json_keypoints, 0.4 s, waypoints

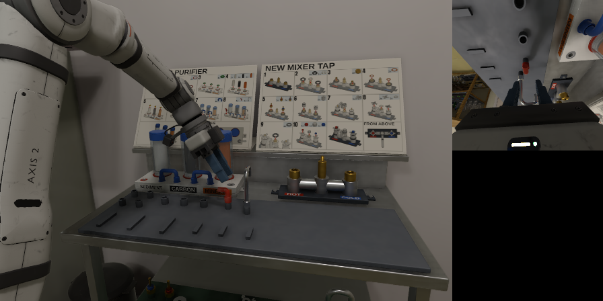R 561 -94 102, 5 -50 -87, 99 10 0, 33. Camera -92 -338 343, 91 33 -25, 33 -94 -4
{"arm": {"points": [554.8, -34.1, 205.7, 534.6, -96.4, 101.6, 587.7, -91.0, 101.8]}}

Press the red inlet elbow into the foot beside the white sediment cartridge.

{"arm": {"points": [554.9, -34.8, 198.2, 533.6, -96.7, 94.2, 586.8, -92.3, 94.3]}}
